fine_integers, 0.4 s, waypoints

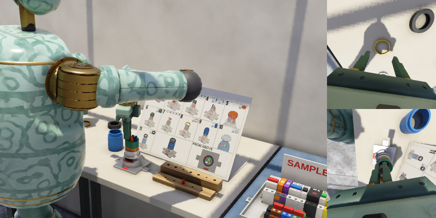R 364 -23 125, 0 0 -100, 82 57 0, 9. L 444 398 76, 0 1 -100, -19 -98 -1, 64. Base. Camera -456 -1060 748, 64 67 -37, 73 -69 2
36359,-2261,12490,14558,27834,28,854,44404,39773,7573,-31176,3013,89,6371,0,0,0

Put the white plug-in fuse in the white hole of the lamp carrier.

36301,-2245,12141,14564,27830,34,587,44398,39751,7586,-31175,3014,86,6371,-4,24,-5
